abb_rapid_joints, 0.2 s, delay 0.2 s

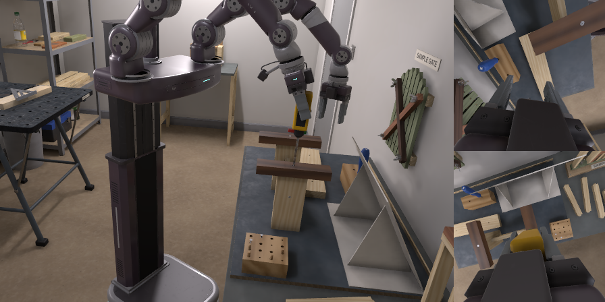R joints -17 39 1 91 6 26 -12, 575 -18 1244, 36 16 -92, 41 -91 0, 46. L joints 16 44 26 63 1 47 -111, 534 321 1135, 0 -2 -100, -100 7 0, 66. Torso joints 961. Base. Camera 983 -997 1572, -51 76 -41, 81 58 6
T_ROB_R: MoveAbsJ [-17.2,39.5,1.5,90.8,5.8,25.6,-11.6], vmax, fine, tool0;
T_ROB_R: g_MoveTo 46.0;
T_ROB_L: MoveAbsJ [16.0,44.5,25.8,63.0,1.5,47.0,-110.9], vmax, fine, tool0;
T_ROB_L: g_MoveTo 65.5;
Set_torso [961.4];
Set_base [0.0,0.0,0.0];

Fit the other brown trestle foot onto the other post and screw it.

T_ROB_R: MoveAbsJ [-17.3,40.6,2.0,90.6,5.9,24.3,-11.2], vmax, fine, tool0;
T_ROB_R: g_MoveTo 36.3;
T_ROB_L: MoveAbsJ [15.9,44.8,25.5,62.7,1.5,47.3,-110.8], vmax, fine, tool0;
